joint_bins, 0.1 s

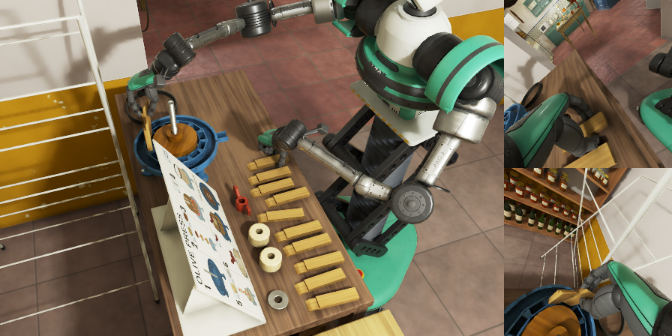R joints 75 32 -58 73 32 -89 69, 670 -253 193, 4 2 -100, 78 -63 2, 10, tips 15 33 124, 24 57 125, 7 59 125, -10 43 56, -22 42 51. L joints 43 22 -63 103 64 -69 -35, 346 -85 16, 0 0 -100, 13 99 0, 36, tips 15 -21 124, 24 -72 125, 7 -72 125, -10 -40 66, -21 -39 59. Torso joints 270. Base. Camera 877 710 1018, -33 -59 -74, -88 47 2

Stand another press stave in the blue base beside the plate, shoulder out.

128 128 128 128 128 128 128 0 128 128 128 128 128 128 128 128 128 128 128 128 128 128 128 128 128 128 128 128 128 128 73 128 126 128 128 130 128 128 130 128 128 128 128 128 128 128 128 128 128 128
